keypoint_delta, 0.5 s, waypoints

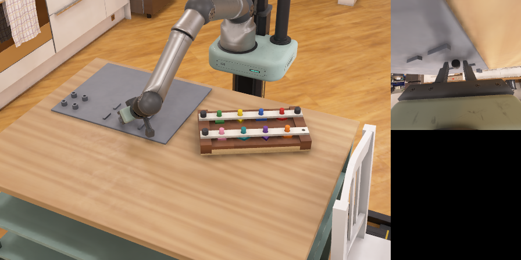R -257 1071 1503, -45 66 60, -80 0 -60, 34. Camera 1098, -1 60 80, 100 1 0

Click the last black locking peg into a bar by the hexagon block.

R500500500473501479528501520
